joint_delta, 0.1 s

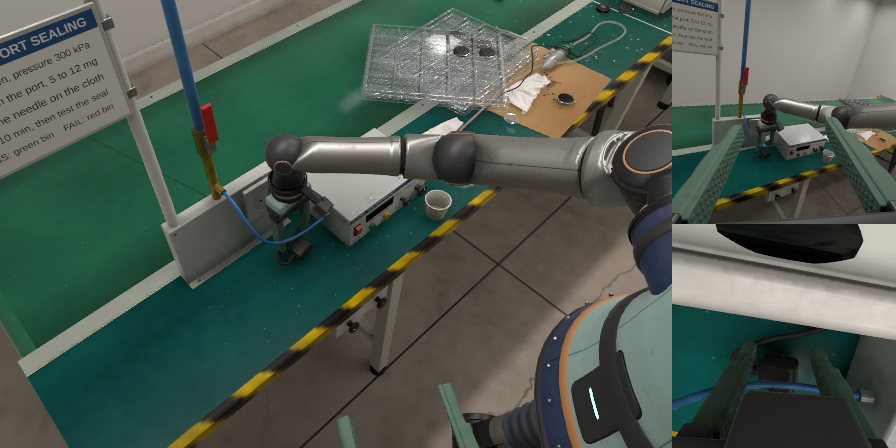R joints 51 36 -37 50 49 -88 40, 534 -417 43, 0 -1 -100, -65 -76 1, 54. L joints 35 58 -20 130 -64 41 -15, 378 71 436, 25 -97 -7, -93 -26 26, 80. Torso joints 358. Camera 428 232 901, 2 -62 -78, -100 -4 1

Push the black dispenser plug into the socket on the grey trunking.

R469512498549493521501500 L500500500500500500500500
